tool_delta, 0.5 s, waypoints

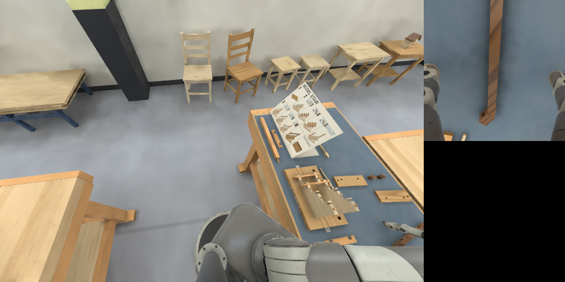R 905 823 -42, 0 100 -1, 40 -1 -92, 152, tips 0 -89 178, 30 117 164, 0 88 179, -30 117 164. Base. Camera 868, 0 84 54, 100 0 0

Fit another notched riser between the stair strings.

R500500487500500500483t500508499i500507494m500490499r500508493 B500500500
